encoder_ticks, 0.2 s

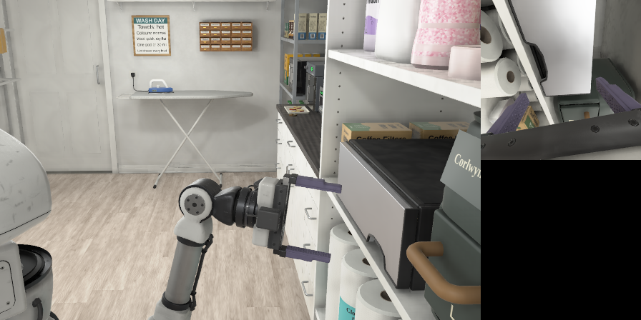R joints -19 40 16 131 111 82 90, 700 -172 68, 48 -87 -9, 13 -3 99, 110. Torso joints 641. Camera 82 -555 386, 70 66 -28, 69 -73 0
1835,2504,2231,3534,3313,2978,3074,110,641

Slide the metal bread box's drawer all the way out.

1861,2479,2257,3503,3397,2887,3157,110,641
